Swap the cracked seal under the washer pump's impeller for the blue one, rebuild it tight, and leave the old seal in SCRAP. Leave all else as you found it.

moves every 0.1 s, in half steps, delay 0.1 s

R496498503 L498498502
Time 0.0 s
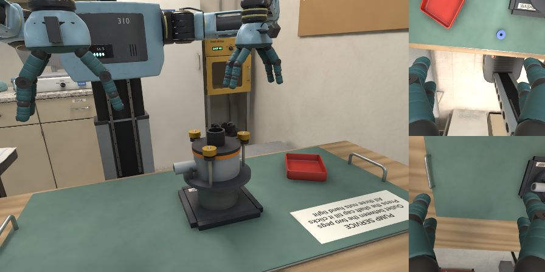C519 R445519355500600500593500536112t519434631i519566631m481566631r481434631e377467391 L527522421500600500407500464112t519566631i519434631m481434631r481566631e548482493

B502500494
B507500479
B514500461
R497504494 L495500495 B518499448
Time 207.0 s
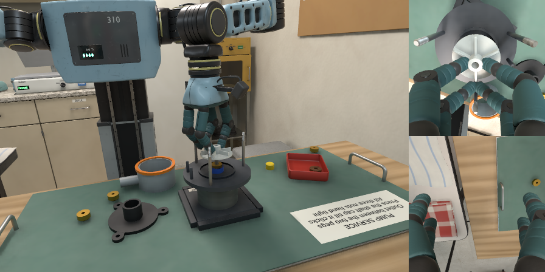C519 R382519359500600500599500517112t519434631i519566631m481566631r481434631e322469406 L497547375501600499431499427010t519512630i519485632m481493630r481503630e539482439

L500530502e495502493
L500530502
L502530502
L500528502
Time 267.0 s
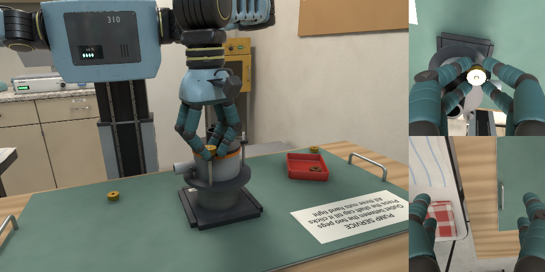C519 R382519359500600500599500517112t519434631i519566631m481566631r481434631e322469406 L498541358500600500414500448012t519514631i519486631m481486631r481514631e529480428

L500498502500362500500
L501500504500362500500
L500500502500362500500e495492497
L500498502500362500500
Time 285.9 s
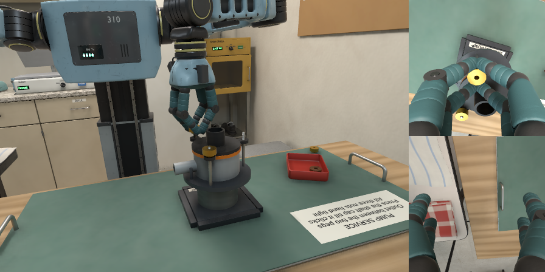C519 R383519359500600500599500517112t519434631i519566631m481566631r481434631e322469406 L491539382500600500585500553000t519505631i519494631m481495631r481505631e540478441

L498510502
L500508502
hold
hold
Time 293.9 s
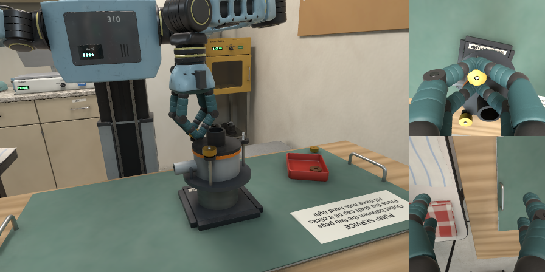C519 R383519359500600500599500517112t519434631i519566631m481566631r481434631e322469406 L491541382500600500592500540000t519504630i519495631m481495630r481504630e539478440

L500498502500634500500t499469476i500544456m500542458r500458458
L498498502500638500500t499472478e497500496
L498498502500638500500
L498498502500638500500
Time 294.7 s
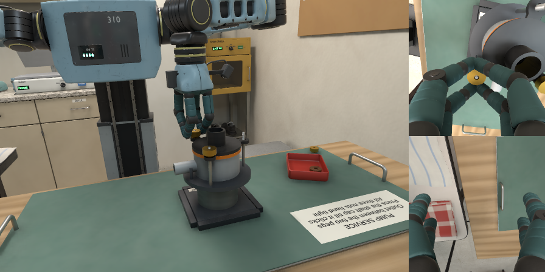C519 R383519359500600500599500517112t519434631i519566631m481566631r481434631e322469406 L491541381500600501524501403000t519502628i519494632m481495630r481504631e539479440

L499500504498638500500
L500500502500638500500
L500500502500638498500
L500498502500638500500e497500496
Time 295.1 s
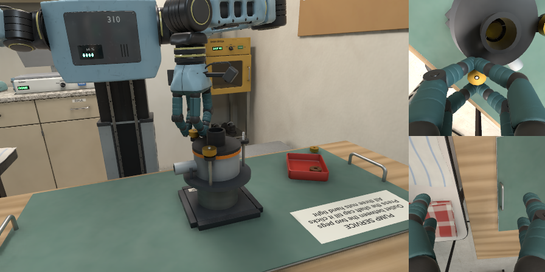C519 R382519359500600500599500517112t519434631i519566631m481566631r481434631e322469406 L491541382500600500444500417000t519502628i519494632m481495630r481504631e539480440

L500498502500638500500
L500498502500638500500
L500500502498638500500
L500500502498638500500e500500500
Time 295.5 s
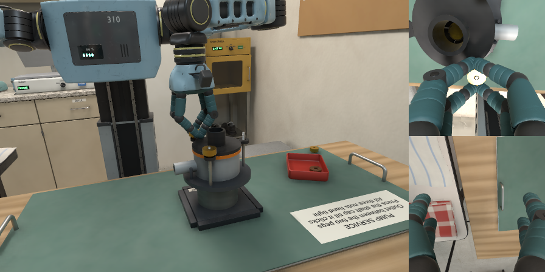C519 R382519359500600500599500517112t519434631i519566631m481566631r481434631e322469406 L491541382500600500401500486000t519501628i519494632m481495630r481504631e539480440

L500500502500638500500i500546454
L500498502500636500500
L500498502500636500500
L500498502500638500500e500500500
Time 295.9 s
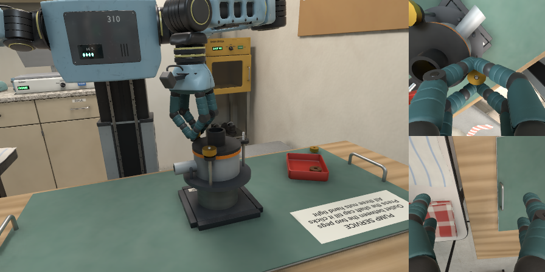C519 R382519359500600500599500517112t519434631i519566631m481566631r481434631e322469406 L491541382500600500423500564000t519501628i519494632m481495630r481504631e540480441

L500500502500638500500
L500500502500638500500
L498498502500638500500
L500498502500638500500e497498496
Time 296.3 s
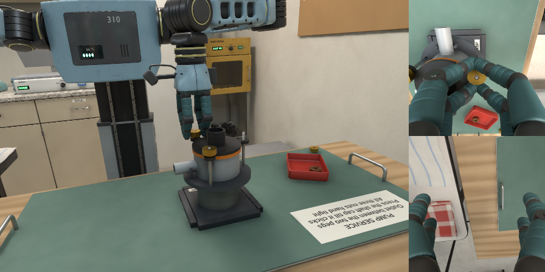C519 R382519359500600500599500517112t519434631i519566631m481566631r481434631e322469406 L491541382500600500495500600000t519501628i519494632m481495630r481504631e540481441

L500498502500630500500i500545455m500542458r500457457
L498498502500592500500t500480486i500537469m500534472r500466471
Lt500498498i500515490m500512492r500488492
Lt500511503i500495499m500493500r500508500
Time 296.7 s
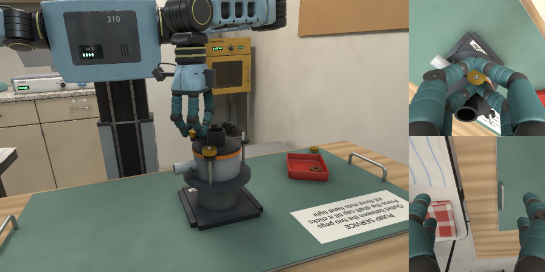C519 R383519359500600500599500517112t519434631i519566631m481566631r481434631e322469406 L491541382499600500553500585000t519503628i519493632m481495630r481505631e540480441

Lt499512503i500493500m500491501r500509501
Li500493500r500508501
hold
L500500502t500501500
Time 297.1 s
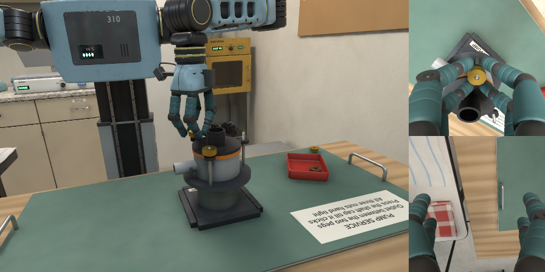C519 R382519359500600500599500517112t519434631i519566631m481566631r481434631e322469406 L490541382499600500554500584011t518514631i519487631m481487631r481513631e540480441

hold
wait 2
L500498502500456500500
L500498502500408500500
L500498502500374500500
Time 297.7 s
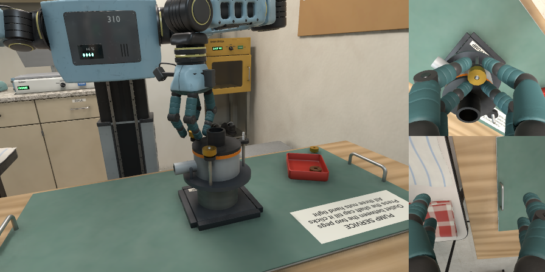C519 R382519359500600500599500517112t519434631i519566631m481566631r481434631e322469406 L491541382499600500542500591012t519514631i519486631m481486631r481514631e540481441

L500500502500364500500e500494500
L500500502500362500500
L498498502500362500500
L500500502500362500500
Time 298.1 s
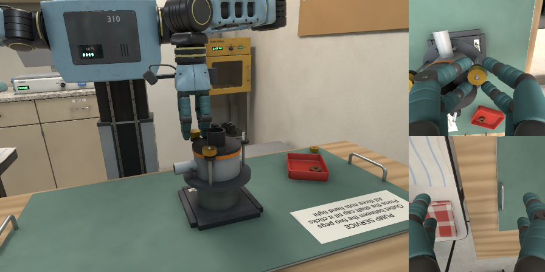C519 R382519359500600500599500517112t519434631i519566631m481566631r481434631e322468406 L491541382500600500463500593012t519514631i519486631m481486631r481514631e540480441

L500498502500362500500
L500500502500362500500
L500498502500362500500e498492498
L499498504500364500500
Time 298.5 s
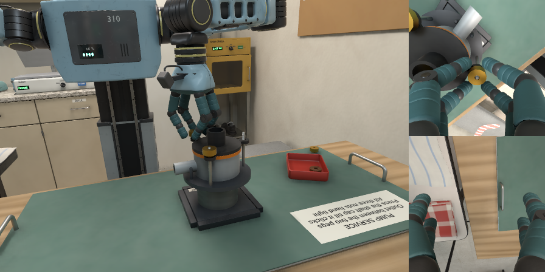C519 R383519359500600500599500517112t519434631i519566631m481566631r481434631e322469406 L491541381500600500406500535012t519514631i519486631m481486631r481514631e540480440

L500498502500364498500
L500500502500362500500
L500500502500362500500
L500500502500362500500
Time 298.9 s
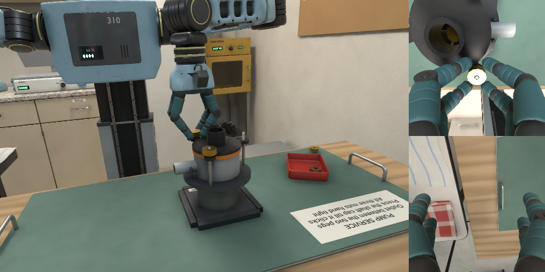C519 R382519359500600500599500517112t519434631i519566631m481566631r481434631e322469406 L491541381500600500411500454011t519514631i519486631m481486631r481514631e539480440

L498498502500362500500e497496496
L498498502500362500500
L498498502500362500500
L500500502500362500500
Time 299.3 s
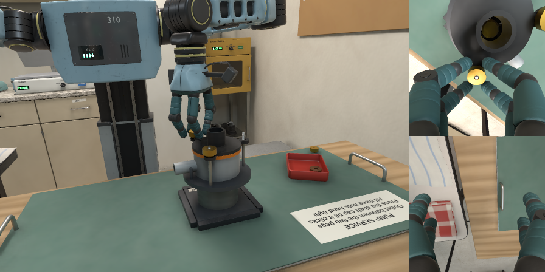C519 R382519359500600500599500517112t519434631i519566631m481566631r481434631e322469406 L491541382500600500475500403011t519514631i519486631m481486631r481514631e539479440

L500500502500362500500
L500500502500362500500e497496496
L500498502500364500500t500495500i500504500m500505500r500495500
L500498502500364500500
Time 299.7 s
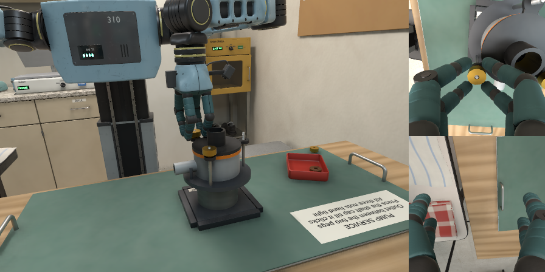C519 R382519359500600500599500517112t519434631i519566631m481566631r481434631e322469406 L491541382500600500555500416011t519514631i519486631m481486631r481514631e539479440

L500498502500362500500t500495500i500504500m500505500r500495500
L500500502500362500500t500495500i500504500m500505500r500495500e500496500
L500500502500362500500t500495500i500504500m500505500r500495500
L500500502500362500500i500504500
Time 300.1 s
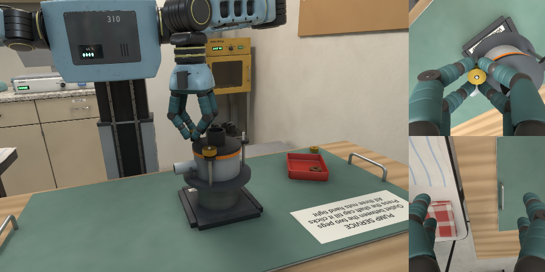C519 R382519359500600500599500517112t519434631i519566631m481566631r481434631e322469406 L491541381500600500597500474001t519508631i519490631m481491631r481508631e539479440

L498498502500370500500t500499499m500502499r500499499
L498498502500408500500t500486492i500520489m500522488r500479488
L498498502500460500500t500474483i500536473m500538471r500462471
L500498502500532500500t500467474i500544457m500545455r500455455e500498500
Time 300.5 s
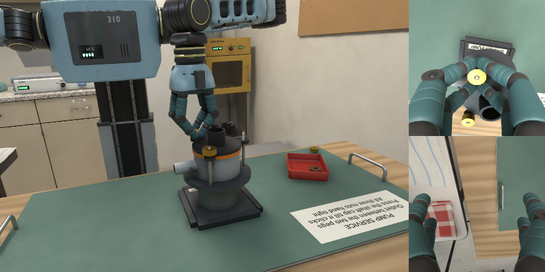C519 R383519359500600500599500517112t519434631i519566631m481566631r481434631e322469406 L491541382500600500586500550000t519505630i519494630m481495631r481505631e539479440

L500498502500588500500t500472480i500539467m500540465r500460465
L500498502500624500500t500477485i500534474m500535473r500465473
L500498502500636500500t500474482i500537469m500538467r500461467e500498500
L500498502500638500500t500471479i500540464m500541462r500458462
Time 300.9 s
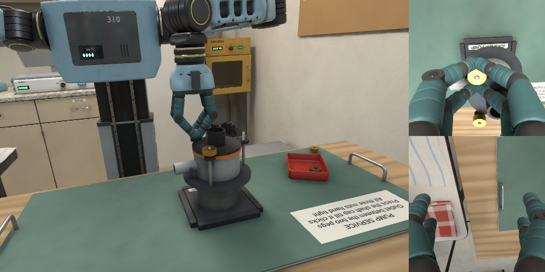C519 R382519359500600500599500517112t519434631i519566631m481566631r481434631e322469406 L491541382500600500600500502000t519503630i519494630m481495631r481505631e539479440

L500498502500638500500t500469476i500543458m500544456r500456456
L500498502500638500500
L500498502500638500500t499469476
L500498502500638500500e497498496
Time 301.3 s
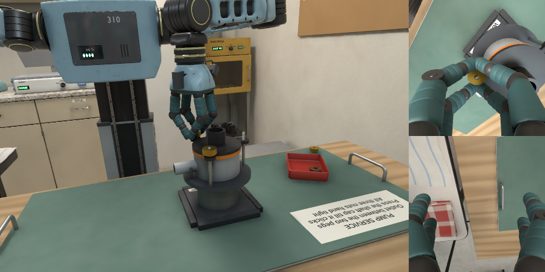C519 R382519359500600500599500517112t519434631i519566631m481566631r481434631e322469406 L491541381500600500569500427000t519503629i519494630m481496631r481505631e539479440

L498498502500636500500
L498498502500636500500
L500498502498638500500
L500498502498638500500
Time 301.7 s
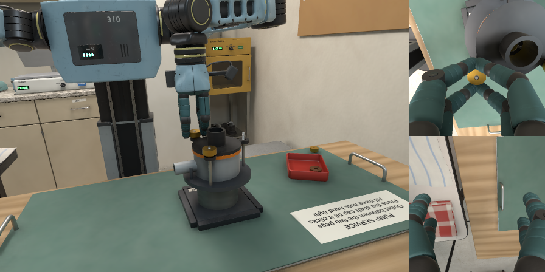C519 R383519359500600500599500517112t519434631i519566631m481566631r481434631e322469406 L491541382500600501504501400000t519503629i519494630m481496631r481505631e539479440

L501498504498638500500
L500498502500638498500e497498496
L500498502500638498500
L498498502500638500500
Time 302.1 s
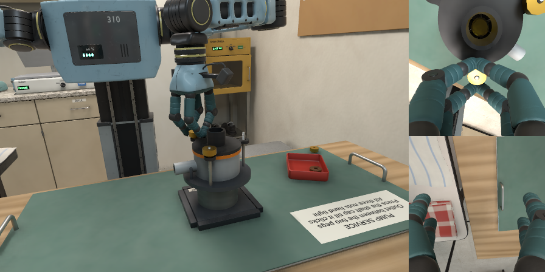C519 R382519359500600500599500517112t519434631i519566631m481566631r481434631e322469406 L491541382500600500421500438000t519503629i519494630m481496631r481505631e539480440

L500498502500638500500
L500498502500638500500
L500498502500638500500e500498500
L500498502500638500500
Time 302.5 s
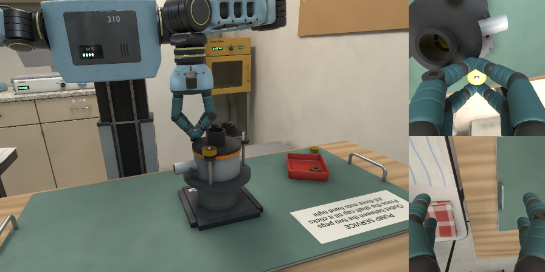C519 R383519359500600500599500517112t519434631i519566631m481566631r481434631e322469406 L491541382500600500401500517000t519503629i519494630m481496631r481505631e540480440

L500498502500638500500
L500498502500638500500
L500498502500638500500
L500498502500638500500e500498500
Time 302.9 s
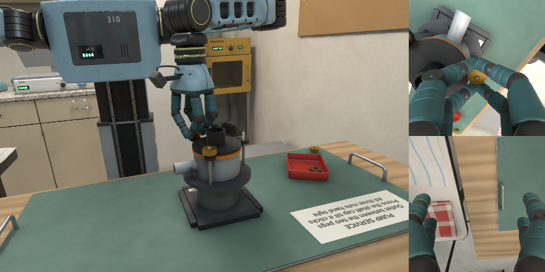C519 R382519359500600500599500517112t519434631i519566631m481566631r481434631e322469406 L491541382500600500446500584000t519503629i519494630m481496631r481505631e540481441

L498498502500638500500
L498498502500638500500
L500498502500630500500t500470477i500542459m500543457r500457457
L500498502500590500500t500478485i500535472m500535471r500465471
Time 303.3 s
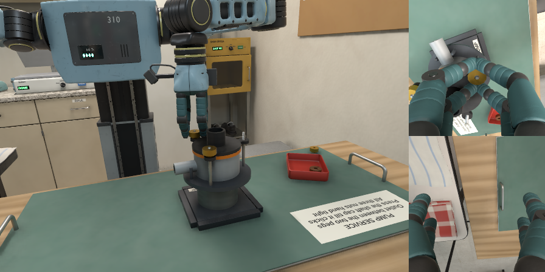C519 R383519359500600500599500517112t519434631i519566631m481566631r481434631e322469406 L491541382500600500526500596000t519503629i519494630m481496631r481505631e540481441

L500498502500546500500t500496496i500513492m500512491r500487491
Lt500509501i500494500m500493500r500507500
Lt500510502i500492501m500491501r500509501
Lm500492501r500508501
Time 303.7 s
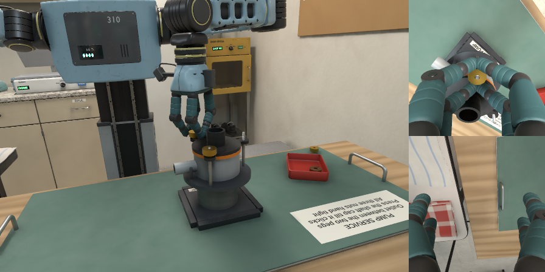C519 R382519359500600500599500517112t519434631i519566631m481566631r481434631e322469406 L491541381500600500554500584000t519506629i519494630m481494630r481506630e540481441

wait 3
Li500499500
hold
hold
L499498504500458500500
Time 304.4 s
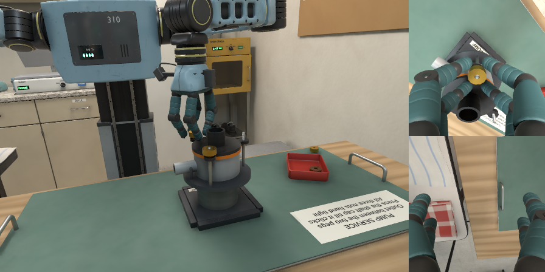C519 R382519359500600500599500517112t519434631i519566631m481566631r481434631e322469406 L491541381500600500554500584011t519514631i519486631m481486631r481514631e540481441

L499498504500414500500e500494500
L500500502500380500500
L500500502500372500500
L500500502500370500500
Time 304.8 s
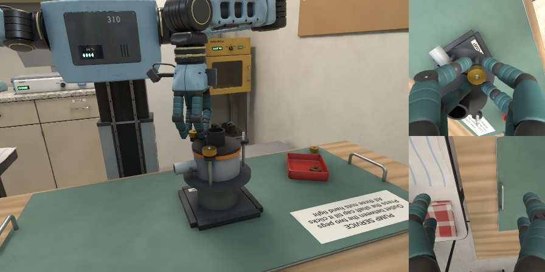C519 R382519359500600500599500517112t519434631i519566631m481566631r481434631e322469406 L491541382500600500506500600012t519514631i519486631m481486631r481514631e540480441

L498500502500370500500
L500500502500370500500e500494500
L500500502500370500500
L500498502498370500500
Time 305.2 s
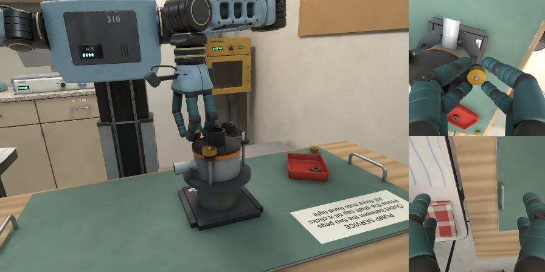C519 R382519359500600500599500517112t519434631i519566631m481566631r481434631e322469406 L491541382500600500434500575012t519514631i519486631m481486631r481514631e540480440

L498498502498370500500
L500498502500370500500
L500498502500370500500t500494500i500505500m500505500r500495500e497498496
L500500502500370500500i500505500
